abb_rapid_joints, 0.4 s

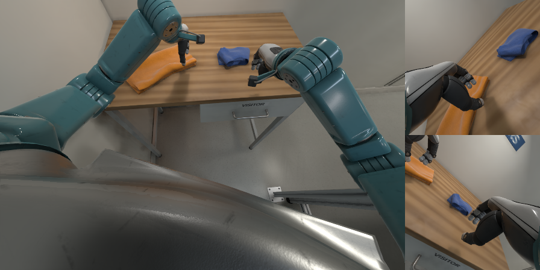R joints 60 22 -53 116 19 -85 47, 554 -44 953, 28 9 -96, 91 28 29, 36, tips 15 22 124, 21 72 126, 4 72 125. L joints 57 32 -38 112 21 -101 52, 575 221 944, 10 3 -100, -97 -24 -10, 40, tips 15 -20 124, 21 -74 125, 4 -75 125. Torso joints 253. Base. Camera 145 17 1284, 39 12 -91, 30 -96 0
T_ROB_R: MoveAbsJ [60.1,22.5,-52.8,115.9,18.7,-84.6,46.6], vmax, fine, tool0;
T_ROB_R: g_MoveTo 35.5;
T_ROB_R: Set_thumb [14.6,21.5,124.4];
T_ROB_R: Set_index [21.1,71.8,125.8];
T_ROB_R: Set_middle [4.1,72.3,125.2];
T_ROB_L: MoveAbsJ [56.8,32.0,-37.8,111.8,21.2,-101.0,52.4], vmax, fine, tool0;
T_ROB_L: g_MoveTo 39.6;
T_ROB_L: Set_thumb [14.6,-20.0,124.5];
T_ROB_L: Set_index [21.2,-74.5,125.2];
T_ROB_L: Set_middle [4.1,-74.6,125.2];
Set_torso [253.5];
Set_base [0.0,0.0,0.0];

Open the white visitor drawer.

T_ROB_R: MoveAbsJ [60.1,22.5,-52.8,115.6,18.9,-84.3,46.4], vmax, fine, tool0;
T_ROB_R: g_MoveTo 35.9;
T_ROB_R: Set_thumb [14.7,21.3,124.4];
T_ROB_R: Set_index [21.0,71.9,125.8];
T_ROB_R: Set_middle [4.1,72.8,125.2];
T_ROB_L: MoveAbsJ [57.0,31.8,-37.9,111.4,21.1,-100.8,52.3], vmax, fine, tool0;
T_ROB_L: g_MoveTo 39.8;
T_ROB_L: Set_thumb [14.7,-19.7,124.5];
T_ROB_L: Set_index [21.1,-74.6,125.0];
T_ROB_L: Set_middle [4.1,-73.8,125.1];
Set_base [-46.4,28.2,-3.2];
